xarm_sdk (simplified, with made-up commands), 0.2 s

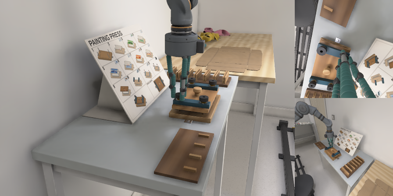R 603 -119 79, 0 0 -100, 43 90 0, 27. Base. Camera 386 721 416, 34 -86 -37, -93 -36 -2
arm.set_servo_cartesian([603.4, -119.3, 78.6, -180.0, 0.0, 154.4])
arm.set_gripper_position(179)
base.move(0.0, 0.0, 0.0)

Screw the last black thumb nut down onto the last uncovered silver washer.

arm.set_servo_cartesian([603.3, -119.3, 78.6, -180.0, 0.0, 155.4])
arm.set_gripper_position(0)
base.move(0.0, -0.2, 0.0)
